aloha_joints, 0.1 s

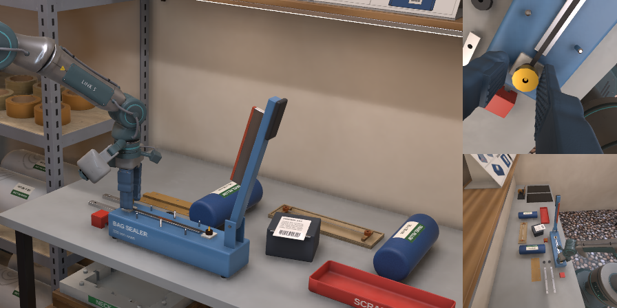R joints 38 19 107 0 54 -131, 425 -306 94, 0 0 -100, -100 -5 0, 32. Torso joints 19. Base. Camera -1103 -1044 854, 90 27 -34, 31 -95 4
[0.660, 0.340, 1.866, 0.000, 0.936, -2.283, 0.36, 0.019, 0.000, 0.000, 0.000]

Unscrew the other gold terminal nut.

[0.646, 0.332, 1.876, 0.003, 0.935, -1.743, 0.36, 0.019, 0.000, 0.000, 0.000]
